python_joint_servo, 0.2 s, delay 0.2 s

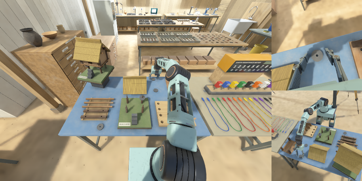R joints 15 73 28 44 -32 47 7, 812 -68 2, 36 -1 -93, 0 -100 1, 69. Torso joints 340. Base. Head 0 47. Camera 0 135 652, 69 0 -73, 0 -100 0
arm.servo_j([0.269, 1.277, 0.489, 0.760, -0.560, 0.821, 0.120])
arm.gripper.move(0.069)
torso.move(0.340)
base.move(0.000, 0.000, 0.000)
head.move(0.001, 0.816)

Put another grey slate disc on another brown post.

arm.servo_j([0.267, 1.281, 0.489, 0.752, -0.559, 0.829, 0.116])
arm.gripper.move(0.022)
